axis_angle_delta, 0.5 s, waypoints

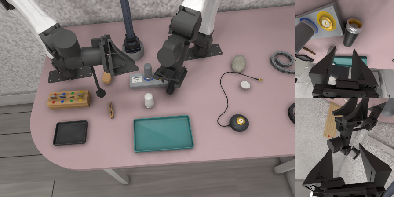R 254 -6 217, -6 99 -13, -83 -12 -55, 75. L 237 122 60, 26 -29 -92, 55 83 -10, 47. Camera 668 12 710, -50 2 -87, 15 99 -7

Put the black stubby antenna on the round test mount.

right position: 0.0 0.0 0.0
left position: 1.4 -0.4 -3.2; rotation: 0.10 -0.76 -0.64 0.8
